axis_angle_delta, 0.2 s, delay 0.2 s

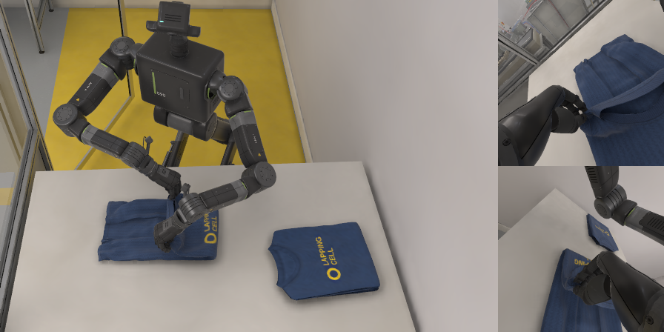R 338 147 899, -3 13 -99, -24 96 13, 0, tips 14 35 124, 21 50 125, 3 48 126, -13 47 122, -28 49 109. L 531 239 899, -7 11 -99, -53 84 13, 0, tips 15 -48 122, 25 -57 125, 3 -54 124, -13 -51 122, -27 -53 109. Base. Camera 1373 773 2465, -62 -21 -76, -40 91 8

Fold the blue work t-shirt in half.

right position: 2.2 -4.6 -0.2; rotation: 0.38 0.17 -0.91 2.4; thumb: 0.5 3.5 -1.6; index: -0.3 -2.0 -1.0; middle: 0.2 -1.0 -0.6; ring: 0.0 0.0 0.0; little: 0.0 0.0 0.0
left position: 2.3 -4.7 -0.2; rotation: 0.14 0.10 0.98 2.7; thumb: 0.4 -2.6 -1.5; index: -0.5 1.7 -0.8; middle: 0.1 0.8 -0.4; ring: 0.0 0.0 0.0; little: 0.0 0.0 0.0
base: 0.0 0.0 0.0
